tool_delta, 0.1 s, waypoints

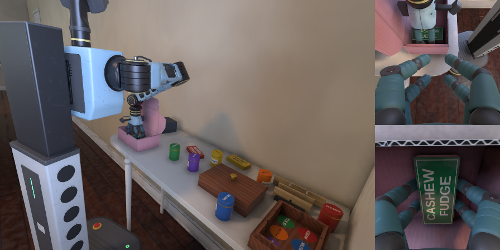R -266 437 989, 0 100 0, -70 0 71, 49, tips 19 -33 131, 19 33 131, -19 33 131, -19 -33 131. L -401 290 1073, 46 76 -46, -71 0 -70, 20, tips 19 18 131, 19 -18 131, -19 -18 131, -19 18 131. Base. Camera 1217, 3 32 95, 100 -10 0

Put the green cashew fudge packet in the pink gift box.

R499500500501500502505t500497500i500503500m500503500r500497500 L500500500500500500499t500500500i500500500m500500500r500500500 B500500500
